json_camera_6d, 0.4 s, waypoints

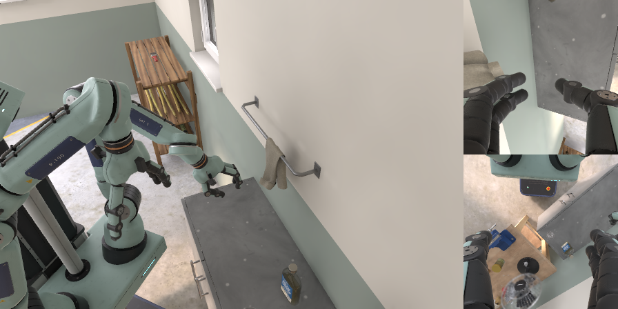R -222 119 777, 6 78 63, 42 -59 69, 152, tips 0 -92 177, 15 90 178, -15 90 178. L -14 124 1193, 51 55 66, -79 60 10, 45, tips 0 35 176, 15 -33 178, -15 -33 178. Camera 2023, -6 -78 -63
{"right": {"position": [-0.222, 0.119, 0.777], "rotation": [-0.907, -0.223, 0.357, 0.417, -0.591, 0.690], "gripper": 0.152, "thumb": [0.000, -0.092, 0.177], "index": [0.015, 0.090, 0.178], "middle": [-0.015, 0.090, 0.178]}, "left": {"position": [-0.014, 0.124, 1.193], "rotation": [0.343, 0.574, -0.743, -0.792, 0.602, 0.100], "gripper": 0.045, "thumb": [0.000, 0.035, 0.176], "index": [0.015, -0.033, 0.178], "middle": [-0.015, -0.033, 0.178]}}

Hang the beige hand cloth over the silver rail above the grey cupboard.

{"right": {"position": [-0.222, 0.119, 0.777], "rotation": [-0.907, -0.223, 0.357, 0.417, -0.591, 0.691], "gripper": 0.152, "thumb": [0.000, -0.092, 0.177], "index": [0.015, 0.090, 0.178], "middle": [-0.015, 0.090, 0.178]}, "left": {"position": [-0.017, 0.125, 1.192], "rotation": [0.349, 0.573, -0.741, -0.801, 0.593, 0.081], "gripper": 0.045, "thumb": [0.000, 0.035, 0.176], "index": [0.015, -0.033, 0.178], "middle": [-0.015, -0.033, 0.178]}}
